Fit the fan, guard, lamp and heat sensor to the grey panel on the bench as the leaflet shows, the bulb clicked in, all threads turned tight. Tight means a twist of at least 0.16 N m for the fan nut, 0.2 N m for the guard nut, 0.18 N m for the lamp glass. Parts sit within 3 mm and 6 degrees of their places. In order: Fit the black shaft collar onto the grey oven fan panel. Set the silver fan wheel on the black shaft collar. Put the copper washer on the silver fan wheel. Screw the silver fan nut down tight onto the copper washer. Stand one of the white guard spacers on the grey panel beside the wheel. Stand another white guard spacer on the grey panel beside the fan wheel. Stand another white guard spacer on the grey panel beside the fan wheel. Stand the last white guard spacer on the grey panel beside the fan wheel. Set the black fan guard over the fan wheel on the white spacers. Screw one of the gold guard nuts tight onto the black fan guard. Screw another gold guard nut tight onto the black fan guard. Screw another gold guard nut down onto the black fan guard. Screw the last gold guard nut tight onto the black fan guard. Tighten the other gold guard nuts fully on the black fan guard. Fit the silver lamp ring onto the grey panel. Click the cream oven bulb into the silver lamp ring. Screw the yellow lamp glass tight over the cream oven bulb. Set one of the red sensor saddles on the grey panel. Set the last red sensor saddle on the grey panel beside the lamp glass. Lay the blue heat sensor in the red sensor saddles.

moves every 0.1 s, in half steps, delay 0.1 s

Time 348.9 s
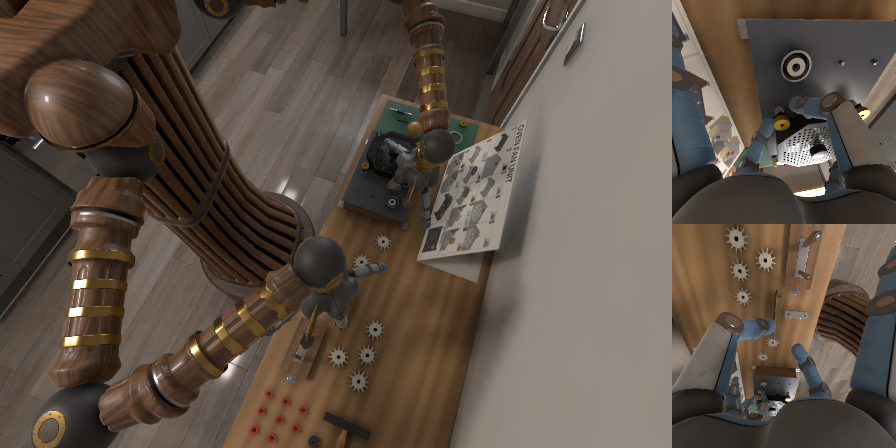C566 R498700292500600500451500587040t500470679i644500659m500530679r354500657e410642237 L557739391491597522408501461035t500524679i645500658m504470681r356500659e543630471

L507498486m499517492
L541498505m500518492
L564498528m498504498
L541500532m498493504
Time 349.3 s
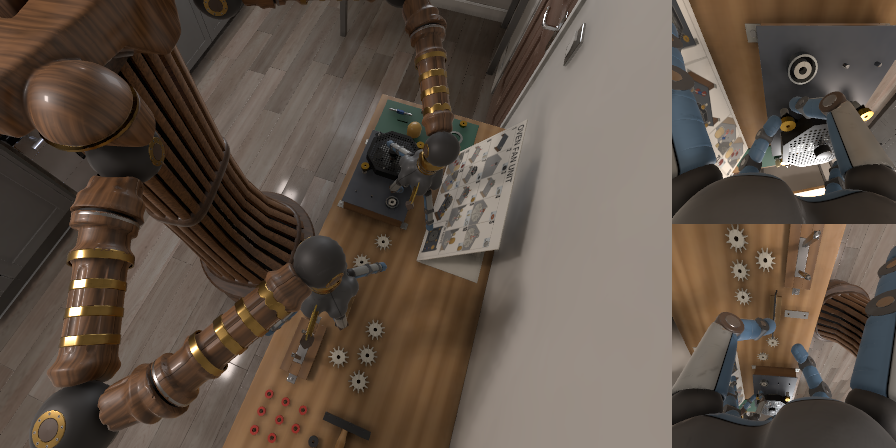C566 R498700292500600500451500587040t500470679i644500659m500530679r354500657e410642237 L563739391491597522408500461019t500524679i645500658m502486674r356500659e543631470

L505500526m498489505
L485498522
L478498530
L479500539m500498501
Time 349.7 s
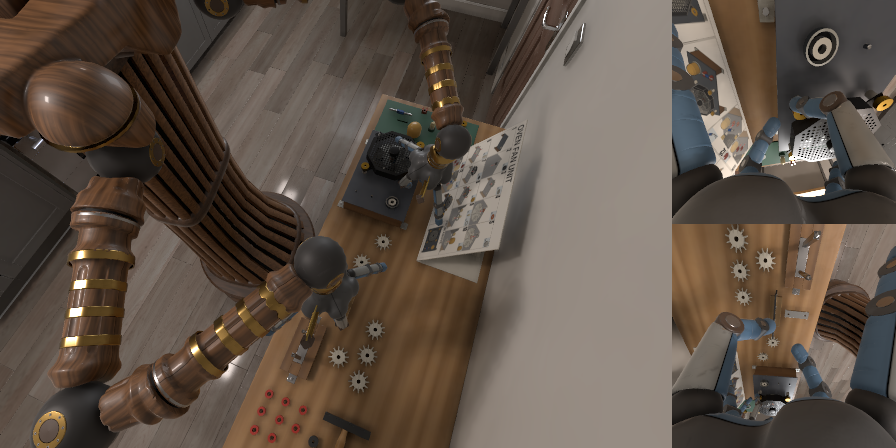C566 R498700292500600500451500587040t500470679i644500659m500530679r354500657e410642237 L566739393491597521408500460029t500526679i645500658m500477678r356500659e543631472

L478502537t500495498
L462502511t500491496
L450500486t500492496
L466498477
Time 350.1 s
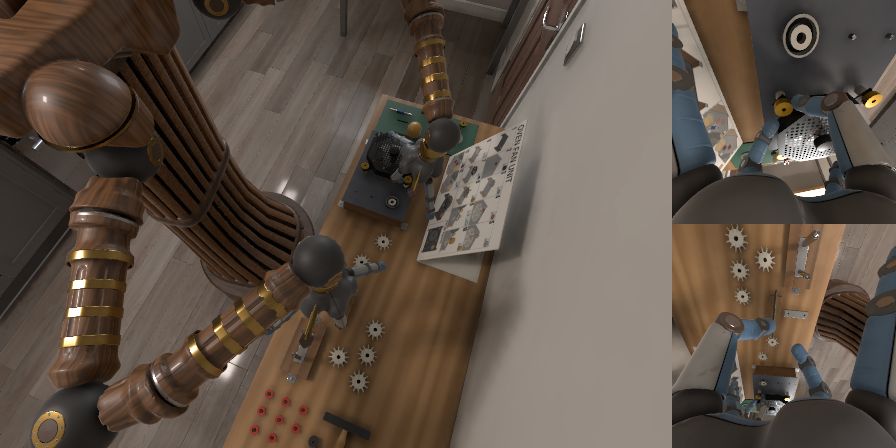C566 R498700293500600500451500587040t500470679i644500659m500530679r354500657e411642237 L560739398491597521408500460031t500526679i645500658m500475679r356500659e542630477

L491498479
L500500477t500502501
L502500471m505507497
L501500468m506510496
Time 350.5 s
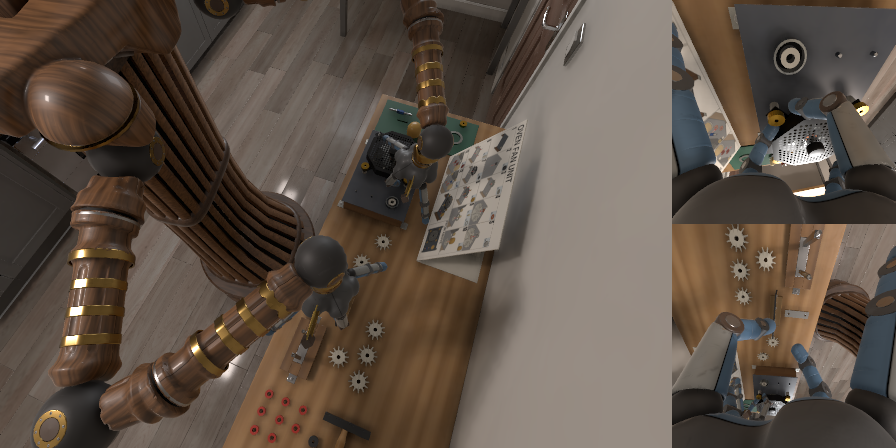C566 R498700293500600500451500587040t500470679i644500659m500530679r354500657e410642237 L557739393491597522408501460037t500523678i645500658m493467682r356500659e543630471

L510500478t500501501m506513495
L543498505m506515494
L564498528m504510496
L539498532m501500501
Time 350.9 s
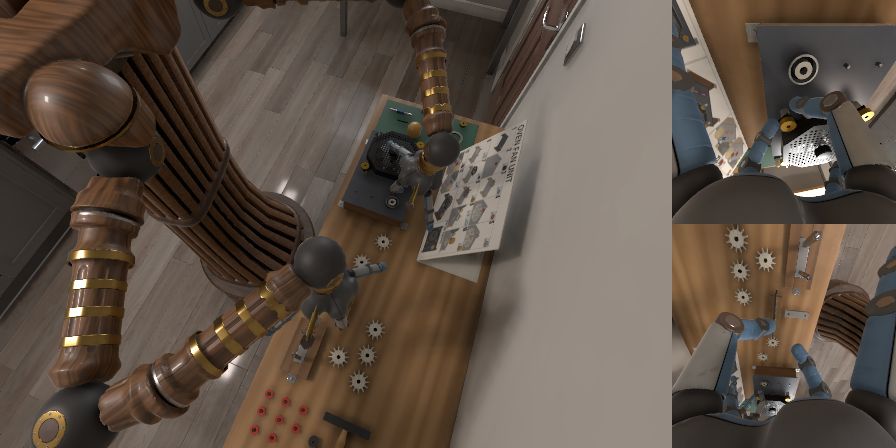C566 R498700292500600500451500587040t500470679i644500659m500530679r354500657e410642237 L564739391491597522408500460027t500525679i645500658m501478677r356500659e543631470

L504498525m498496502
L485498522
L480500531
L479500539
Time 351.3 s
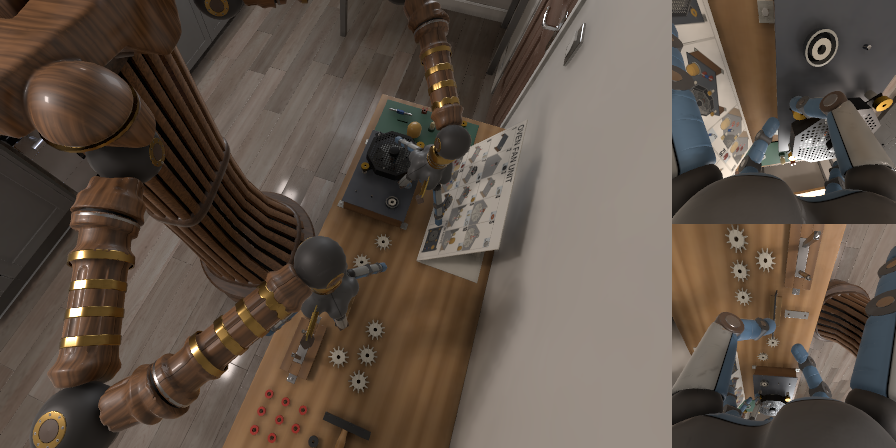C566 R498700292500600500451500587040t500470679i644500659m500530679r354500657e410642237 L566739393491597521408500460029t500525679i645500658m500477678r356500659e543631472

L478500537t500496498
L460502515t500492497
L450500490t500492496
L467500479t500497499
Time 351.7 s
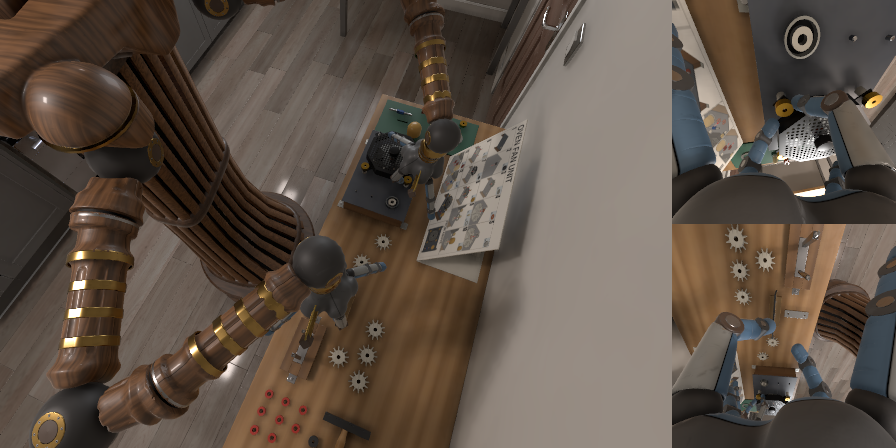C566 R498700293500600500451500587040t500470679i644500659m500530679r354500657e411642237 L560739398491597521408500460031t500526679i645500658m500476679r356500659e542630477

L491498479t500501500
L499500474t500502501
L502500471m505506498
L501498468m509509497
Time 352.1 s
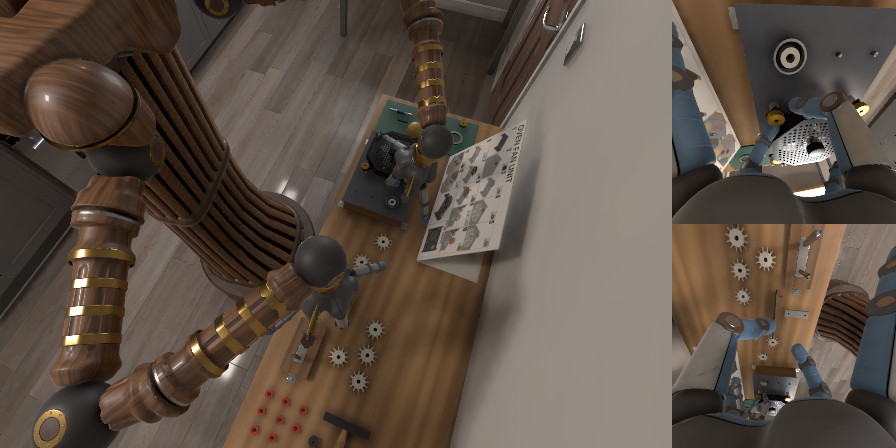C566 R498700293500600500451500587040t500470679i644500659m500530679r354500657e410642237 L557739393491597522408500460037t500524678i645500658m491467681r356500659e543630472

L511498476m513513496
L545498500m515517494
L564498524m506512495
L540498530m499501499
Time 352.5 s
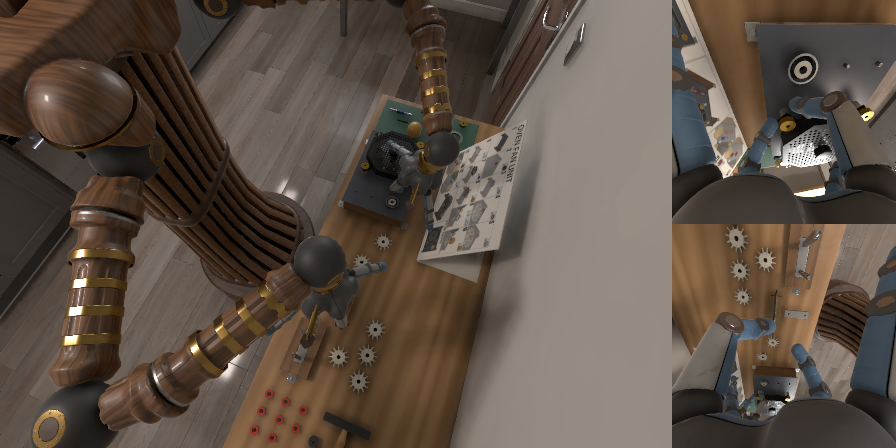C566 R498700292500600500451500587040t500470679i644500659m500530679r354500657e410642237 L564739391491597522408500460027t500525679i645500658m503478678r356500659e543631469

L505498526m497496501
L485498524m497495502
L479498526
L484500526
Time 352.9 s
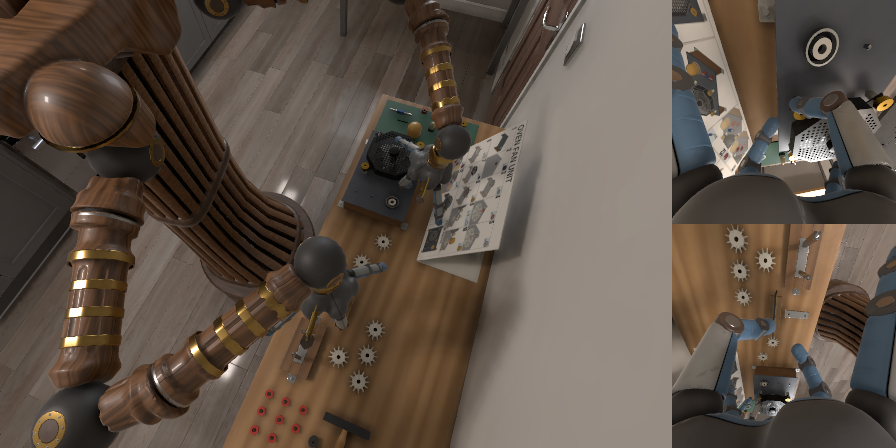C566 R498700292500600500451500587040t500470679i644500659m500530679r354500657e410642237 L566739393491597521408500460028t500524678i645500658m501477678r356500659e543631472

hold
L488498526t500504502
hold
L487498529t500505502
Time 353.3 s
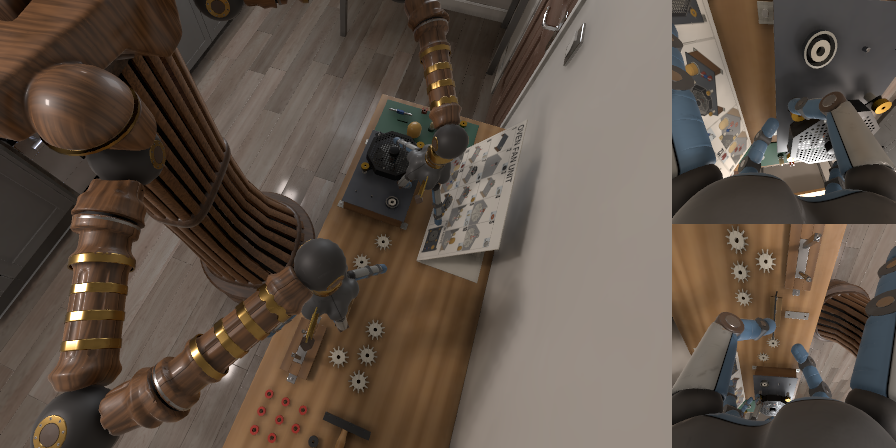C566 R498700292500600500451500587040t500470679i644500659m500530679r354500657e410641237 L565739393492598520409500459027t500522678i645500658m501475679r356500659e543630474

L483498539t500505502
L471500543t500505502
L449502528
L446502497t500495499
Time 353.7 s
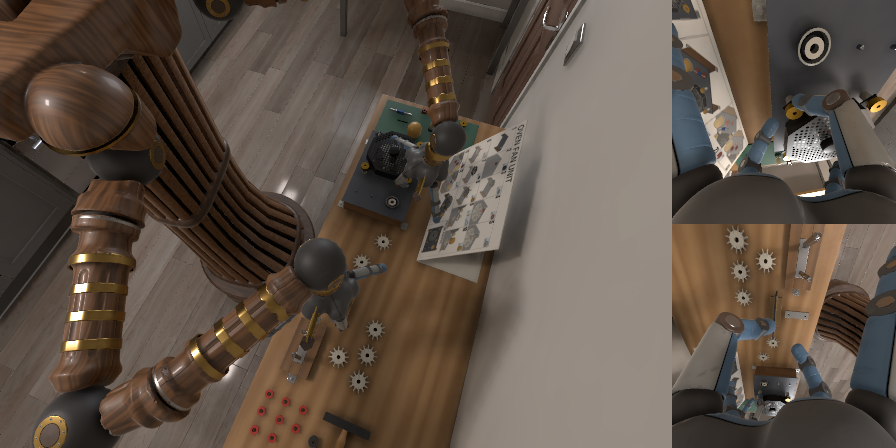C566 R498700292500600500451500587040t500470679i644500659m500530679r354500657e410641237 L562739397491597521409500459036t500532681i645500658m501475679r356500659e543630477

L467502479t500496499
L491502479m498501500
L502500473501502503500
L503500469m503506498
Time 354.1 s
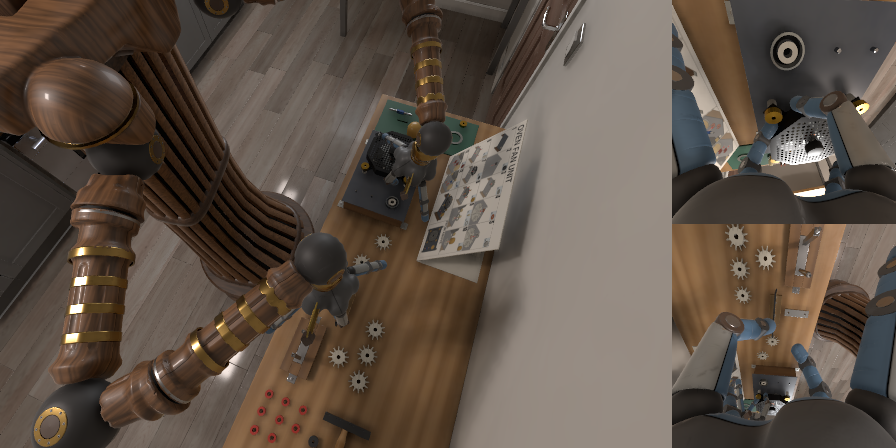C566 R498700293500600500451500587040t500470679i644500659m500530679r354500657e410642237 L556739395491597522408501460036t500525679i645500658m494470681r356500659e543630473

L499500468m505509497
L508498478m506513495
L542498503m506516494
L565498526m505512495
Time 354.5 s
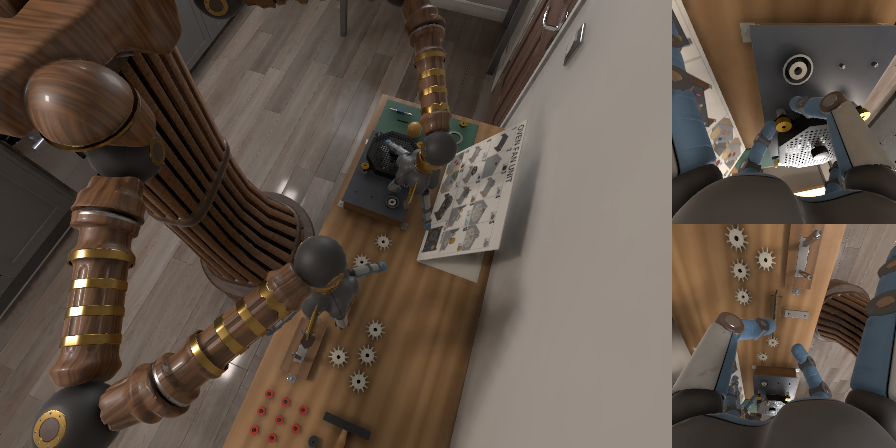C566 R498700292500600500451500587040t500470679i644500659m500530679r354500657e410642237 L559739389490597522408500461032t500525679i645500658m498474679r356500659e543631469

L540498530m502501500
L504498523m500496501
L485498524t500499499m499495502
L479500533
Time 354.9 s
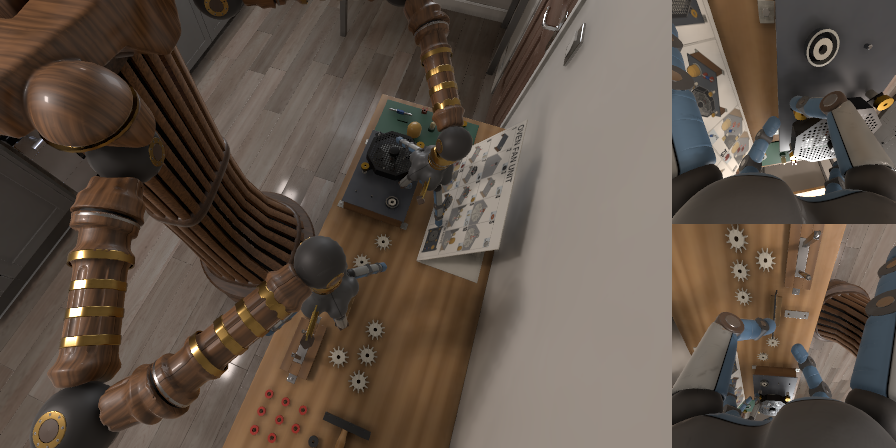C566 R498700292500600500451500587040t500470679i644500659m500530679r354500657e410642237 L566739393490597521408499461029t500526680i645500658m501478678r356500659e543631472

L479500539t500498499
L482500538504498501500t500495498
L480502520506490502500
L481502495507482503500t500490496
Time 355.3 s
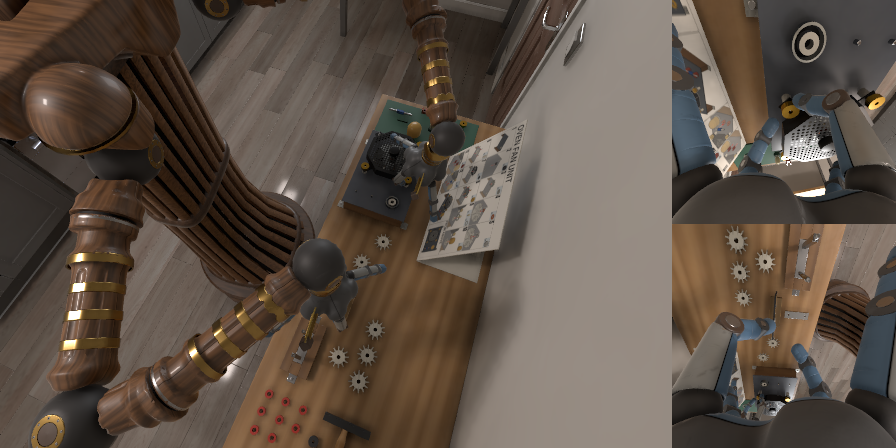C566 R498700292500600500451500587040t500470679i644500659m500530679r354500657e410642237 L562739397490597521409499459036t500531681i645500658m501476679r356500659e543630476

L489502485509478505500t500492497
L499500487509478505500t500495498
L503500493509478505500
L501498498507480503500
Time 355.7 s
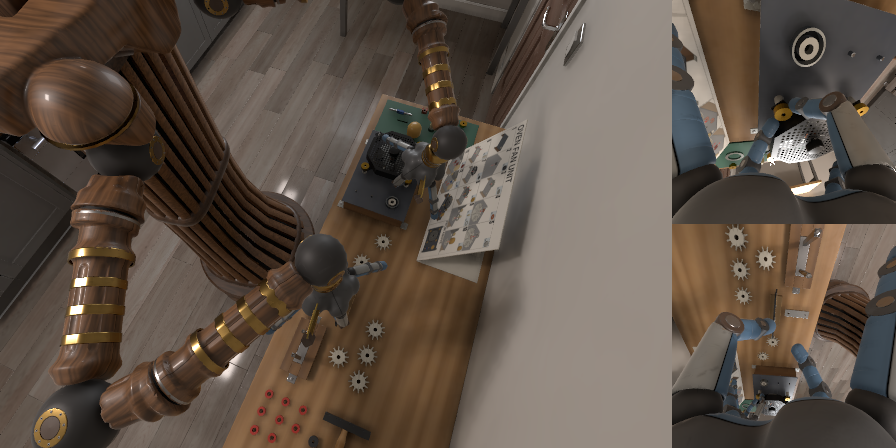C566 R498700292500600500451500587040t500470679i644500659m500530679r354500657e410642237 L560739396482595525417499444027t500522678i645500658m501476679r356500659e543633470

L499498504504488501500t500499499
Lt500501500
hold
Lt500502501m499503500r498500498
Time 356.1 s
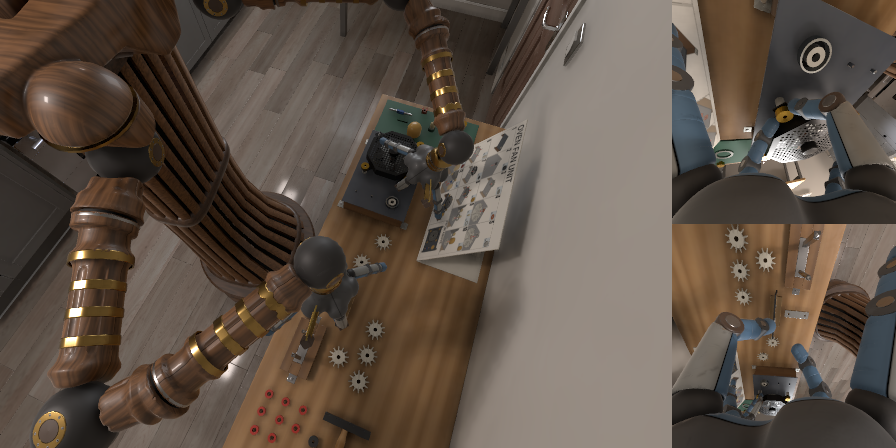C566 R498700292500600500451500587040t500470679i644500659m500530679r354500657e410642237 L560739396479594526422500438027t500522677i645500658m501476679r356500659e543633469

Lt500502501m499504500
Lm500505500
Lm500505500r498500498
Lm500505500
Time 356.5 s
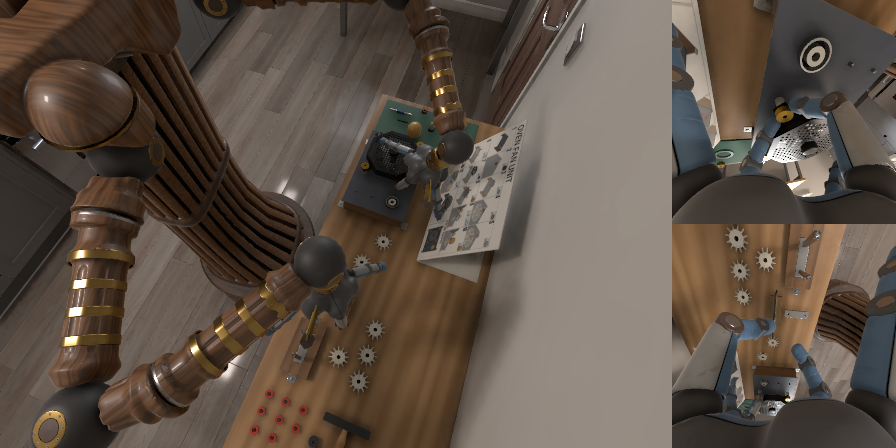C566 R498700292500600500451500587040t500470679i644500659m500530679r354500657e410642237 L560739396479594526422500438025t500524678i645500658m500480679r356500660e543633469

Lm500501499
Lt500493497i498500502m500511494r499500499
L497500501t500484492i492500506m500523486r502500502
Lt500477486m500534476r506500504
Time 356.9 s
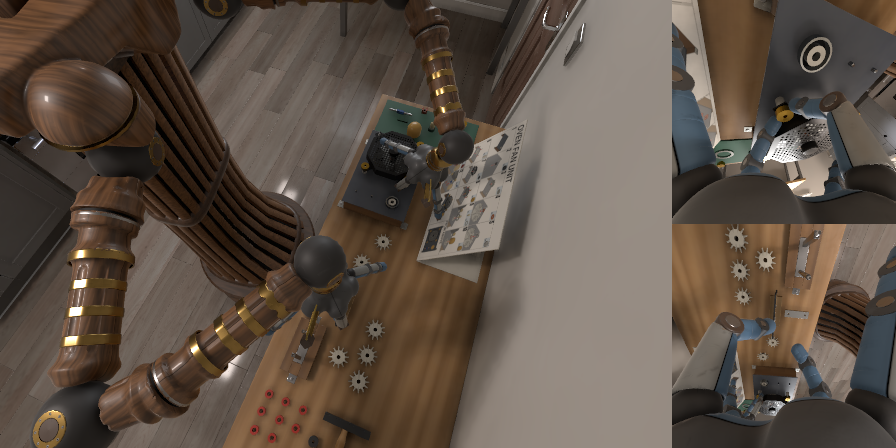C566 R498700292500600500451500587040t500470679i644500659m500530679r354500657e410642237 L560739396479594526422500438019t500521677i643500660m500483678r358500661e543633469

Lt500478486i492500506m500534475r508500506
L497498501502502501500i492500506m500534475r508500506
L498498499505512504500t500479487i492500505r504500503
L499498497507524505500i492500505r501500501
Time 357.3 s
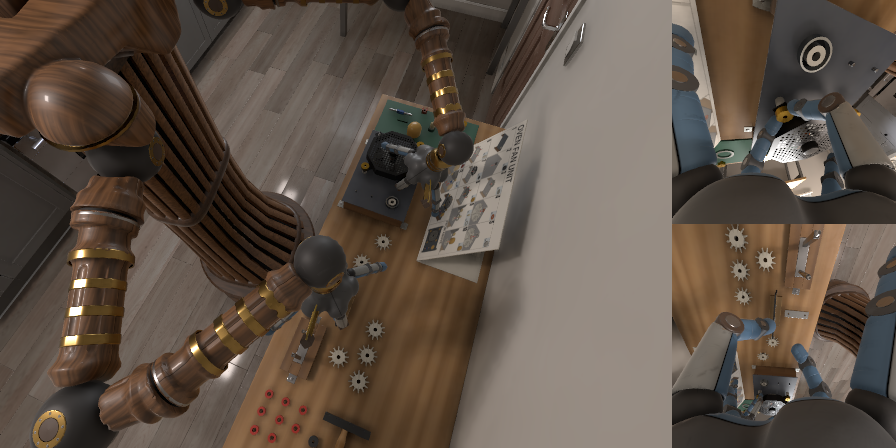C566 R498700293500600500451500587040t500470679i644500659m500530679r354500657e410642237 L560740396479593529419500441017t500520677i633500668m500483678r370500671e543633467

L496498499503528503500i492500505
L496496499500528500500i492500505
L496496500500526500500i492500505m504534475r501500500
L496496500500526500500i491500504
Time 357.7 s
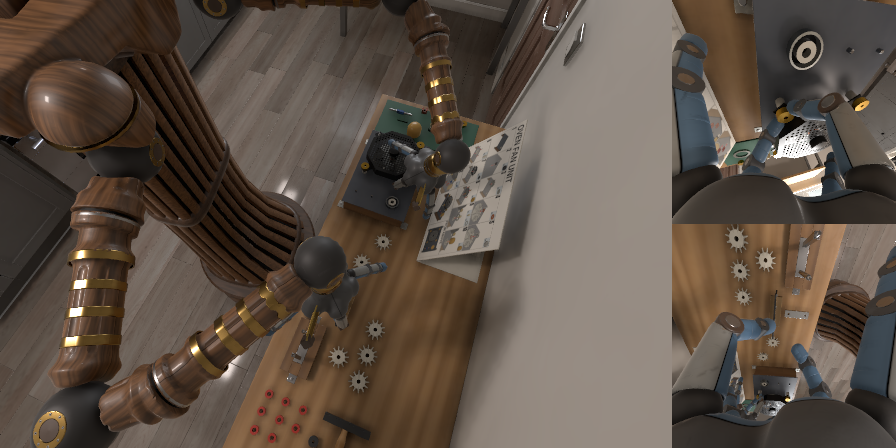C566 R498700292500600500451500587040t500470679i644500659m500530679r354500657e410642237 L560740395484593534409499458017t500519676i624500673m496483678r371500671e543633463

L496496500501528498500i492500504m507535474r501500500
L495496502501530498500t500481488r505500503
L497494503496528499500m509536474r507500504
L497494503492528499500
